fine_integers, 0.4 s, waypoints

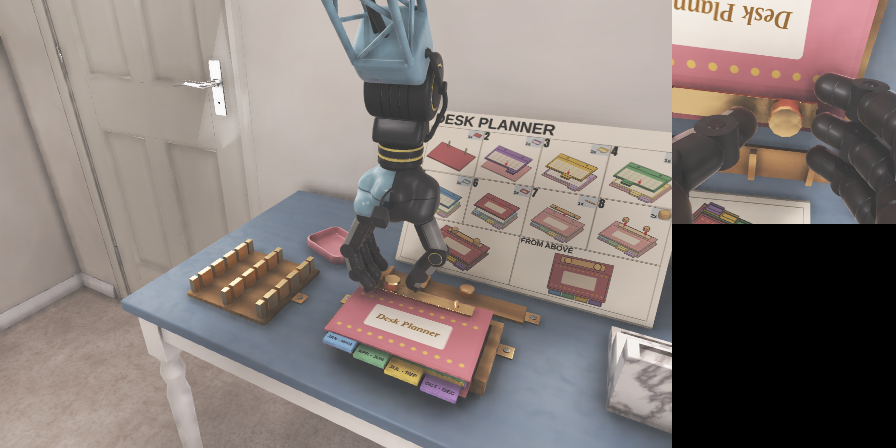R 771 -238 82, 0 0 -100, -26 97 0, 39, tips 0 -32 176, 30 29 178, 0 30 178, -30 29 178. Base. Camera 293 -522 450, 68 57 -46, 63 -77 -2
77079,-23768,8230,4084,-31139,-5,3852,0,-3175,17575,3034,2908,17789,0,3006,17788,-3034,2943,17834,0,0,0

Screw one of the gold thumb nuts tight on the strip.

77058,-23889,8129,15091,-27529,-5,3867,0,-3154,17576,3034,2843,17771,0,3060,17778,-3034,2934,17840,19,-4,0
